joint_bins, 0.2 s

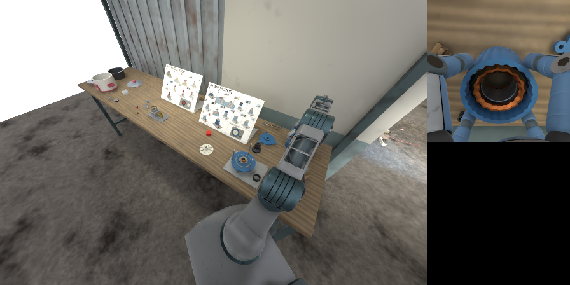R joints 70 -9 56 53 0 71 -46, 376 -607 71, 0 0 -100, 97 -25 0, 102, tips 0 -60 158, 60 0 157, 0 61 158, -62 0 158. Torso joints 582. Base. Camera 13 132 733, 62 -27 -74, -39 -92 0

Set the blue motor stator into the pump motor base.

128 128 128 128 128 128 128 130 128 150 122 91 128 116 128 94 116 162 128 116 128 128 128 128
